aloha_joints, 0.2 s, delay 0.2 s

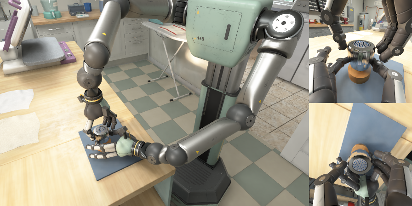R joints 103 12 -126 64 -65 25 -47, 654 -146 99, -1 -1 -100, -98 -19 1, 67, tips 0 -43 145, 23 42 146, 0 41 147, -23 42 147. L joints 35 4 -32 53 -48 14 98, 652 -140 58, 30 -95 -11, -95 -30 -1, 43, tips 0 31 145, 23 -77 145, 0 -30 146, -23 -79 144. Torso joints 827. Base. Camera 911 363 619, -60 -54 -59, -67 74 1
[0.619, 0.075, -0.560, 0.931, -0.835, 0.248, 1.716, 0.34, 0.000, 0.031, 0.145, 0.023, -0.077, 0.145, 0.000, -0.030, 0.146, -0.023, -0.079, 0.144, 1.793, 0.210, -2.194, 1.123, -1.139, 0.437, -0.817, 0.53, 0.000, -0.043, 0.145, 0.023, 0.042, 0.146, 0.000, 0.041, 0.147, -0.023, 0.042, 0.147, 0.827, 0.000, 0.000, 0.000]

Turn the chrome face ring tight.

[0.619, 0.076, -0.559, 0.934, -0.836, 0.246, 1.718, 0.23, 0.000, 0.008, 0.138, 0.023, -0.078, 0.145, 0.000, 0.005, 0.132, -0.023, -0.078, 0.145, 1.797, 0.204, -2.205, 1.117, -1.135, 0.449, -1.702, 0.53, 0.000, -0.043, 0.145, 0.023, 0.042, 0.147, 0.000, 0.041, 0.146, -0.023, 0.041, 0.147, 0.826, 0.000, 0.000, 0.000]
